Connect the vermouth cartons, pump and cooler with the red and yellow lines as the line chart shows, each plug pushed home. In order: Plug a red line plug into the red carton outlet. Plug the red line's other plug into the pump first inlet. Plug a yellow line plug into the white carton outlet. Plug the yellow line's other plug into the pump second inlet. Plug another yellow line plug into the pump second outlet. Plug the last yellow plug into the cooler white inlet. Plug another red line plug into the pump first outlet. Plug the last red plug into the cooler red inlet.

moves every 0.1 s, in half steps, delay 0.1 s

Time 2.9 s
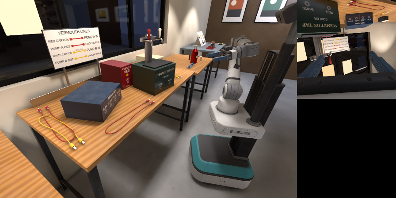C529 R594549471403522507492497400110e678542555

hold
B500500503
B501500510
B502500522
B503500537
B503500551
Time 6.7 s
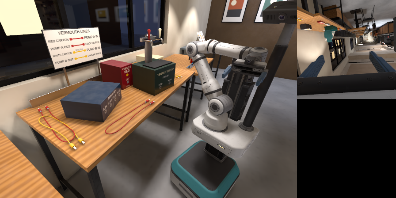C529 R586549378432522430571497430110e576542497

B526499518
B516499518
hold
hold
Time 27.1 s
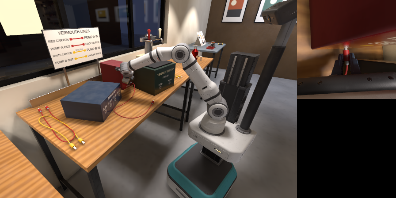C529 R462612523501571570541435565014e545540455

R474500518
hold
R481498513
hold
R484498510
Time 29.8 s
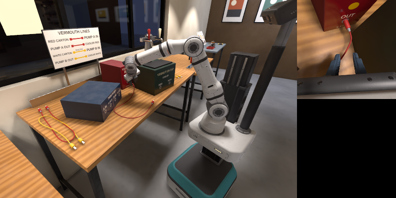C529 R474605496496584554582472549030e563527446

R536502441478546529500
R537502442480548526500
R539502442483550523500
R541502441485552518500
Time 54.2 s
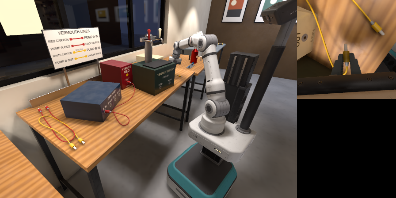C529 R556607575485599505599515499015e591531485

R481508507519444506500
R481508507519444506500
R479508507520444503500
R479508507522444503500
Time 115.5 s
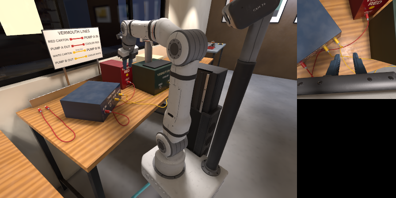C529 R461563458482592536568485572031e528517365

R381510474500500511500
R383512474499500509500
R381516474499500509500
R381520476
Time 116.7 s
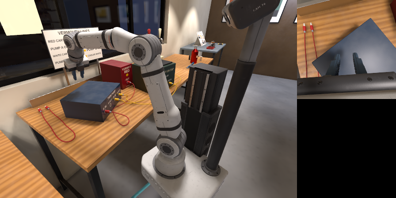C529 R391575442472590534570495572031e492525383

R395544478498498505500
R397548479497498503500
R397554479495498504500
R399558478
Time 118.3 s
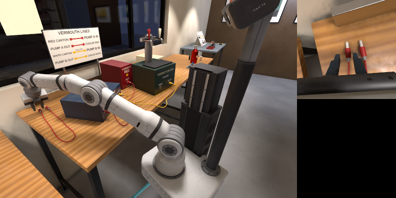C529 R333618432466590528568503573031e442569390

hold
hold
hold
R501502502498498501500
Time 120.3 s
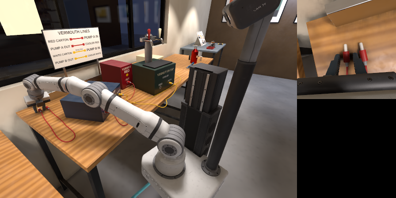C529 R332623434465591523567507574031e441573393

hold
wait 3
R500500500500500500469
hold
hold
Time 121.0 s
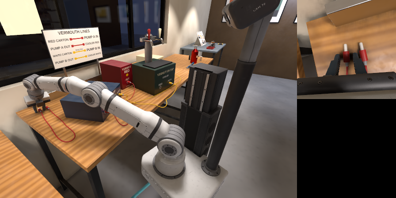C529 R332623434465591523567507574031e441573393

hold
hold
hold
R500494500
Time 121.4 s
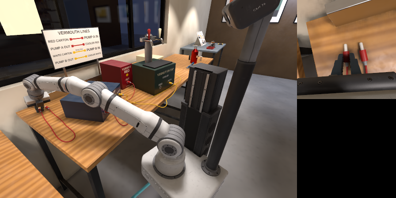C529 R332623434465591523567507574014e441573393

R502484499
R502470499
R504454499
R503456497
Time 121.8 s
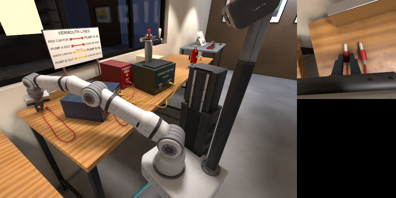C529 R332619434465591523567507574014e441572393

R503474497
hold
hold
hold
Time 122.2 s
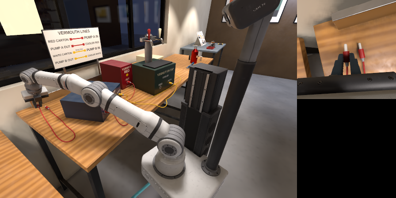C529 R333614433465591523567507574014e441572393

R509484490
R521470476498500501500
R541458454
R557464440498500501500
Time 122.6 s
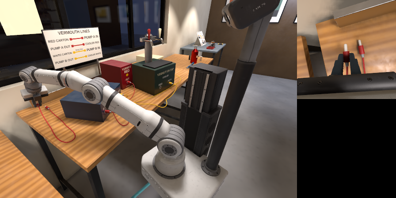C529 R336610429465591523567508574014e446562390

R568462427496500501500
R573456423
R575452423496498499500
R576448427
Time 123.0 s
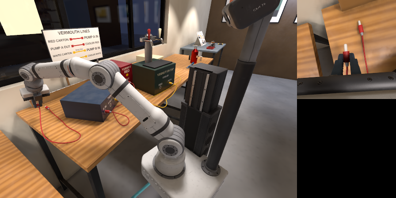C529 R351602414464591521567510574014e462542381

R575440435496498501500
R574432444496498501500
R576428452494492500500
R581430459492488501500
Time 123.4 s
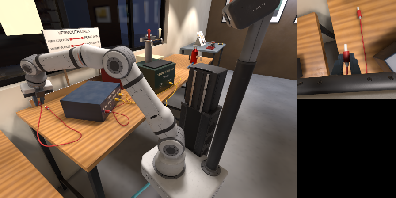C529 R366588402462591518565513575014e480529375

R590440466490484501500
R599450469489482500500
R607462473489478498500
R610472476490476495500
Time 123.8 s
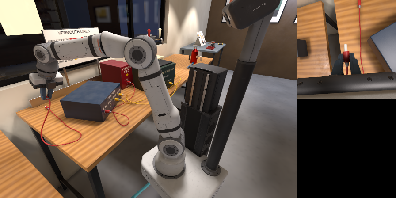C529 R389577394460591504553519583014e500521372

R614482481490476495500
R614488485490476495500
R614492494490476497500
R614494504491476499500
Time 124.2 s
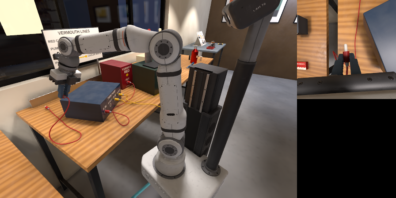C529 R412575392462592492539524589014e520517369

R613498520494478502500
R609500534497478503500
R600504550499480504500
R593506565499482504500
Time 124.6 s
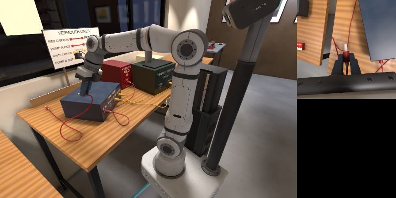C529 R433576400460590484525527593014e535517362

R584512576501486504500
R577520585505488502500
R570532590510494503500
R565544589512500504500
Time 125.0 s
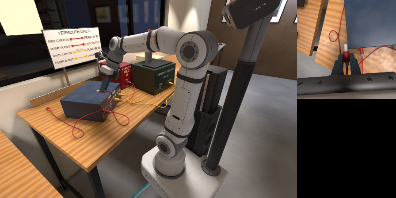C529 R447579414459590483517526595014e535517358

R561562578513502502500
R552580564513502500500
R544594548511502500500
R535600534
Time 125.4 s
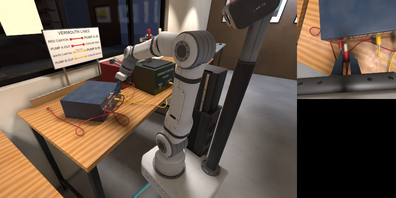C529 R458594427457590490518519597014e533517358

R523592522504502501500
R509580514504502499500
R490554508
R477530506499500498500
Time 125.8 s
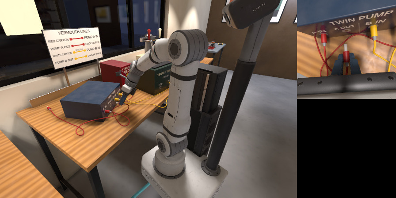C529 R460611430457590493519517597014e529517363

R479512505
hold
hold
hold
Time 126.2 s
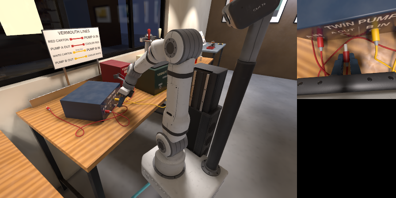C529 R457612430457590492519517597014e527517366

hold
hold
hold
R494500502
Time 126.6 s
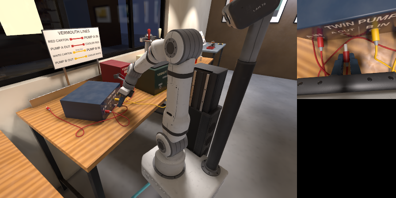C529 R457612430457590492519517597014e527517366

R488502502
R486502503500498500500
R486502503
R486502503501498502500
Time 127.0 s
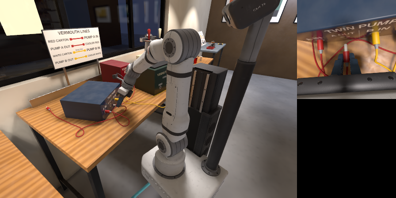C529 R455613431457590492518517597014e526517368

R486502503
R486500503
R486498503
R486500503
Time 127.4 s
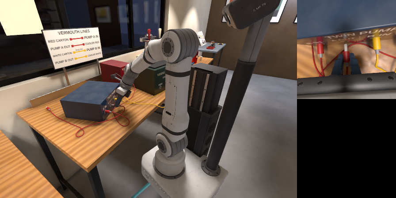C529 R452613432457590492517517597014e525517369

R486500503
R480500505
R474500505
R468498505
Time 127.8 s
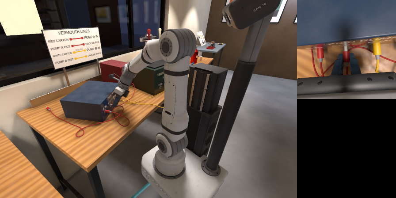C529 R449613432457590492517517597014e523517372

R468498505
R474498505
hold
hold
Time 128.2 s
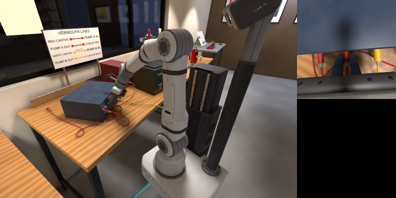C529 R447613433459591491518517597014e521517373

R492498503
R500498500
R502498499
hold
hold
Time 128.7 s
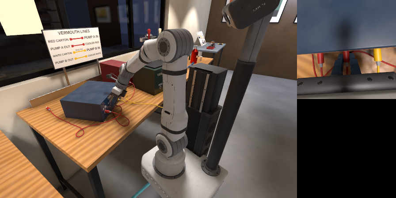C529 R447613433457590492518517597014e522517372

R500500500500500500500
hold
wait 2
R500500500500500500516
hold
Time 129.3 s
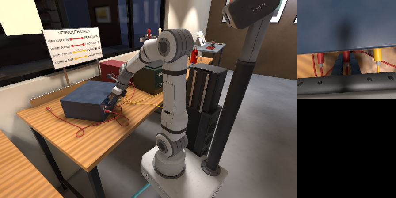C529 R447613433457590492518517597020e522517373

hold
hold
R504492501
R513470502501500502500
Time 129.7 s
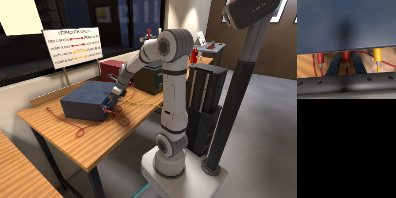C529 R447612433457590492518517597030e522517372

R518444504
R516418503503502501500
R499404503504506499500
R473398501506508498500
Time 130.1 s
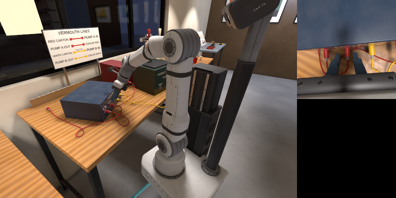C529 R449595433457590495520515597030e527517366

R444406503503508497500
R417426504502508495500
R399446504502510495500
R389462503501512496500
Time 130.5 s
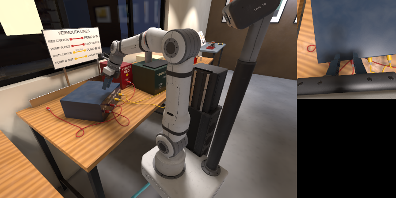C529 R432581434460592500527512596030e524517370

R386470502499512496500
R382480503499512496500
R382486503501512497500
R381494504502514499500
